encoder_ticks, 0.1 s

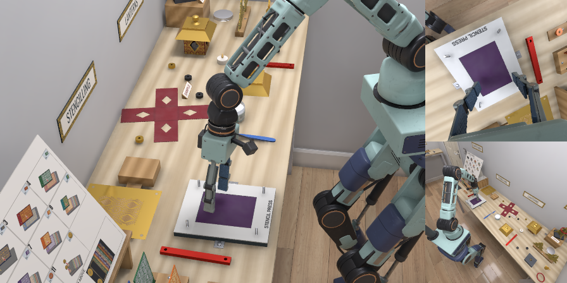R joints -17 40 0 95 7 38 42, 565 186 69, 10 11 -99, 50 86 15, 85. Torso joints 357. Base. Camera 739 1319 1157, -11 -77 -63, -99 17 -3
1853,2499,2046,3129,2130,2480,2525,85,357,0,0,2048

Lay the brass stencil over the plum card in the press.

1889,2467,2066,3215,2225,2304,2577,60,357,0,0,2048
